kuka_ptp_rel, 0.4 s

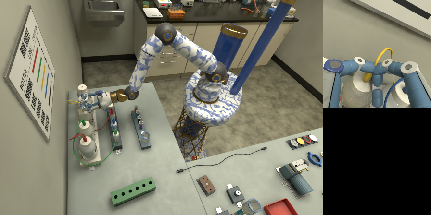R joints 68 54 23 106 -2 -56 79, 518 -519 1003, 66 -73 -18, -75 -65 -12, 0, tips 0 -11 132, 1 -1 131, -7 5 131. Torso joints 586. Base. Camera 920 17 1706, -64 -20 -74, -43 89 13

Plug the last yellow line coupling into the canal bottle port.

PTP_REL {A1 0.48, A2 -1.96, A3 0.26, A4 2.77, A5 0.32, A6 -0.83, A7 0.14}
GRIP(32.3)
SET_thumb({thumb_x 0.0, thumb_y -25.6, thumb_z 10.8})
SET_index({index_x 37.7, index_y 22.4, index_z 16.5})
SET_middle({middle_x -25.9, middle_y 14.9, middle_z 14.8})
